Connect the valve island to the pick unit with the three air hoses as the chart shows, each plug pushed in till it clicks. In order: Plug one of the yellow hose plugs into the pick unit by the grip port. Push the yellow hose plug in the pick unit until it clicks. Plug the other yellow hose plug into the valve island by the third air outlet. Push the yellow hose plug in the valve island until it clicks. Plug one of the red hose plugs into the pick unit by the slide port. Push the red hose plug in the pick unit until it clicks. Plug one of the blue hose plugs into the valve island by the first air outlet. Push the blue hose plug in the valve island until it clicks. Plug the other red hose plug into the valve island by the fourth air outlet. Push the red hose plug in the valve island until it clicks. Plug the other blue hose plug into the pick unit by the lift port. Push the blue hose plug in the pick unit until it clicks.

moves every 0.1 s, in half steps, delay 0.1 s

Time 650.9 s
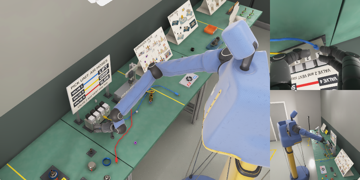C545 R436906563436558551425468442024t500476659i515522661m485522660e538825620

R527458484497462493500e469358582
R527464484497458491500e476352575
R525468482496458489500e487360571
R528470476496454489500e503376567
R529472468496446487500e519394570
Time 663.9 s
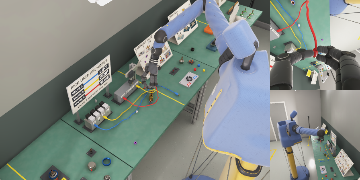C545 R519846600474588460550477417006t500486659i515515660m485515662e623737697

R475574514500558502500t500518488i500486492m500480488e490528500
R470576507500558502500t500519488e468528497
R466578499498558502500t500519487m500479488e448528494
R461578492498556502500
R458576485498556502500
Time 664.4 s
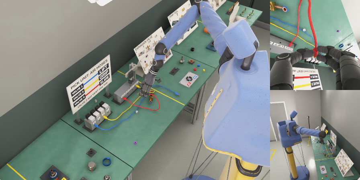C545 R510868603457587477501475403006t500486659i515515660m485515662e615745697

R455576479498554502500
R450574470500552502500e378542462
R447574463500550502500e368544451
R442574458500546502500e369552443
R436572457500538502500e377554434
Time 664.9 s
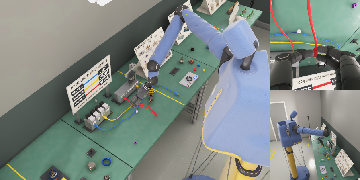C545 R496889597451587498456473414006t500486659i515515660m485515663e584755687

R425568460500522502500e395548435
R414560466e418540444
R411554472e433540449
R408548477e441536452
R418538481e450530456
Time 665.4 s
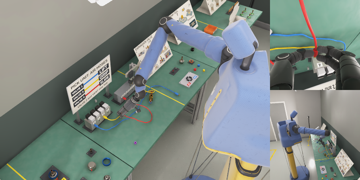C545 R474907589451587504445472421006t500486659i515514660m485515663e556767671

R433524485e461520463
R465512492
hold
R500494498t500518488m500480488
Rt500514491i500489494m500483491
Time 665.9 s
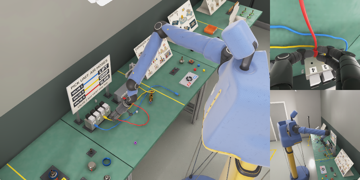C545 R462912587450587504445472421006t500486659i515514660m485515663e548771663

Ri500490494
R501498496
R497498504500502500500
R489496520
R479496529500504500500
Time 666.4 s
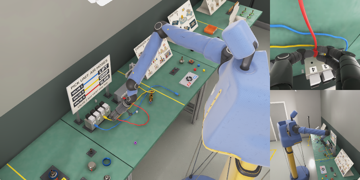C545 R461912588450587504444472422006t500486659i515514660m485515663e548771663

R475496528
R478496521
R486494514e500496500
R491496509e498494500
R497500506
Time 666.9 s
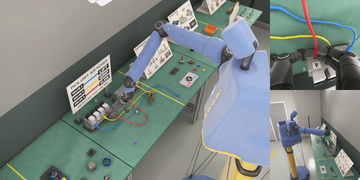C545 R456912594450587505443472423006t500486659i515514660m485515663e549770664

R500504502
R498502498
R497498495
R495494495
R494492497t500516490i500489493m500482490
